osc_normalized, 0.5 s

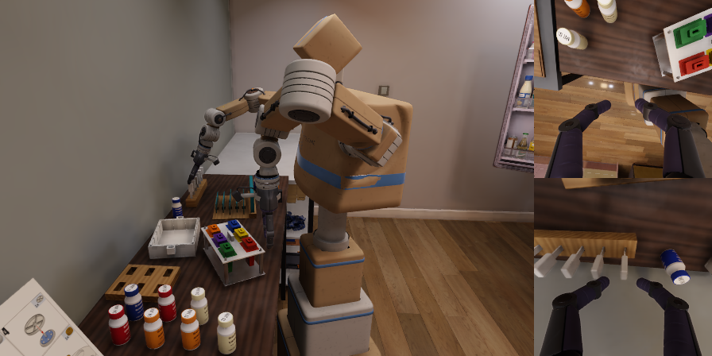R 482 -508 131, 42 -10 -90, 23 97 0, 39, tips 0 -28 146, 0 28 147. L 279 235 221, -1 0 -100, -9 -100 0, 34, tips 0 26 146, 0 -25 146. Base. Camera 438 1014 683, -19 -92 -35, -98 20 -1

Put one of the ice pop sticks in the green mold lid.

[0.003, 0.006, -0.006, 0.000, 0.000, 0.000, 0.52, 0.000, 0.024, 0.000, 0.000, -0.032, 0.000, 0.000, 0.000, 0.000, 0.000, 0.000, 0.000, 0.45, 0.000, 0.000, 0.000, 0.000, 0.000, 0.000, 0.000, 0.000, 0.000]
